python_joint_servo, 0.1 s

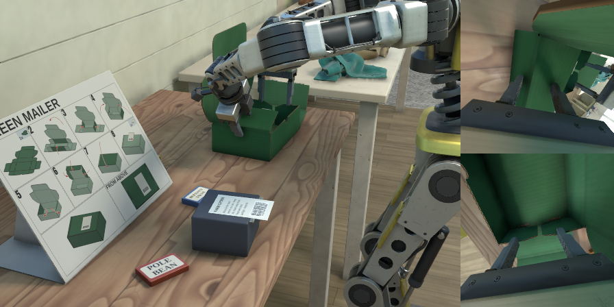R joints 77 33 -94 93 78 -79 -27, 455 -128 86, 1 0 -100, 100 -2 1, 75. L joints 83 44 -109 89 124 -44 22, 466 112 95, -1 -62 -78, -2 -78 62, 55. Torso joints 436. Base. Camera -26 1405 612, 35 -85 -40, -93 -38 0
right.servo_j([1.350, 0.578, -1.648, 1.627, 1.369, -1.381, -0.471])
right.gripper.move(0.075)
left.servo_j([1.450, 0.774, -1.900, 1.549, 2.168, -0.772, 0.376])
left.gripper.move(0.055)
torso.move(0.436)
base.move(0.000, 0.000, 0.000)

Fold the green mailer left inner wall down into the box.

right.servo_j([1.333, 0.575, -1.661, 1.618, 1.354, -1.362, -0.472])
right.gripper.move(0.076)
left.servo_j([1.547, 0.670, -2.008, 1.556, 2.024, -0.778, 0.590])
